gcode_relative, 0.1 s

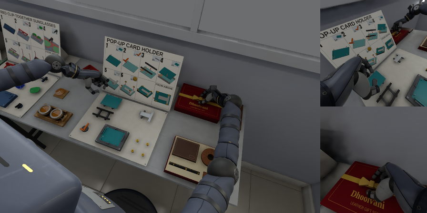R 755 -144 55, -6 55 -83, 99 11 0, 23, tips 15 20 124, 15 74 126, 6 44 75, -10 40 66, -21 39 60. L 501 301 140, -14 -41 -90, -94 34 0, 9, tips 17 -30 107, 17 -64 108, 7 -43 74, -10 -40 66, -22 -39 59. Base. Camera 134 -165 785, 53 22 -82, 44 -90 4

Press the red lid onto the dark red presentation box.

T1 G91 G1 X0.0 Y0.0 Z0.0 A0.0 B0.0 C0.0 S15.8
T1 M100 (thumb) 0.0 2.6 0.0
T1 M100 (index) 0.1 -3.1 0.0
T2 G91 G1 X0.0 Y0.0 Z0.0 A0.0 B0.0 C0.0 S8.9
